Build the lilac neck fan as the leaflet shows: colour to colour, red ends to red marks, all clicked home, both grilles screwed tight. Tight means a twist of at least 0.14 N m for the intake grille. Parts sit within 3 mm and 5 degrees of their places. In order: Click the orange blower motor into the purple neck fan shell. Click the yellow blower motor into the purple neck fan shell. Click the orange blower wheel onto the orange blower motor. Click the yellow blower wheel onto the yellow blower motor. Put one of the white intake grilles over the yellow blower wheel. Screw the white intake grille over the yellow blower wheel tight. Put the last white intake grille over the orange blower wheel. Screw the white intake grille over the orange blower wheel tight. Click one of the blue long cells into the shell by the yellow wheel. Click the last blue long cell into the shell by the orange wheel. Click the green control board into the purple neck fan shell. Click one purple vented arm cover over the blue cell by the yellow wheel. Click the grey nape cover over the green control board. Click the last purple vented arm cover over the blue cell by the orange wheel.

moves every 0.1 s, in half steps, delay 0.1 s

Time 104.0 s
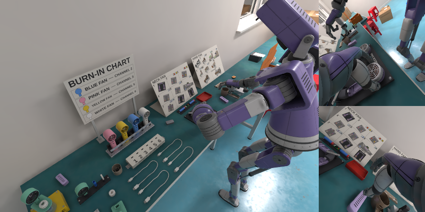C541 R623696520472592527425462554064t515507625i524587625m506586626r490540566e726642513 L581714448499600498431498428064t515493624i524413625m507413625r490460565e551634370

L506498501502414499500r500500501e550544434
L502502499502412500500
L500500500501410502500
L500500502501406502500
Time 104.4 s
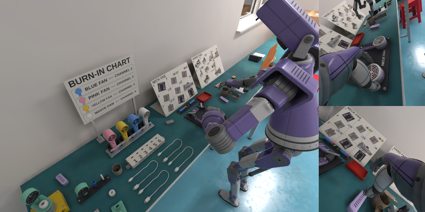C541 R623696520472592527425462554064t515507625i524587625m506586626r490540566e726642513 L582714448501600499479499402064t515493624i524414625m507413625r490460566e559640358

L500498502501396502500
L498498500500386502500
L498500500500382502500
L500500500499388504500
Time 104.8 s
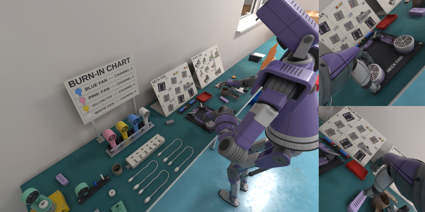C541 R623696520472592527425462554064t515507625i524587625m506586626r490540566e726642513 L581714448502600500557499418064t515493624i524414625m507413625r490460566e574655354

L500500500499400504500e596582562
L500500500498426501500
L500500498498462501500
hold
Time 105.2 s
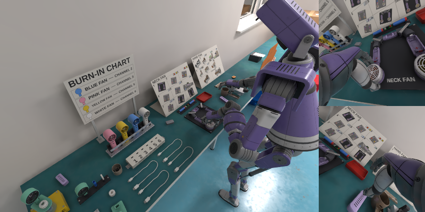C541 R623696520472592527425462554064t515507625i524587625m506586626r490540566e726642513 L581714449501600501594499465064t515493624i524414625m507413625r490460566e593671363

hold
hold
L501500502t500495500i500505500m499505500
hold
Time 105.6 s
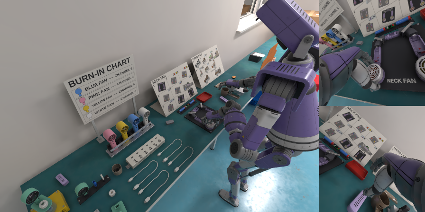C541 R623696520472592527425462554064t515507625i524587625m506586626r490540566e726642513 L581714448500600500594500466064t515493624i524414625m507413625r490460566e594672365

Lt500495500i500505500m500505500
L500500500500502500500t500496500i500505500m500505500
Lt500501500i500505500m500505500
L500500500500506500500t500501500i501500500m500501500
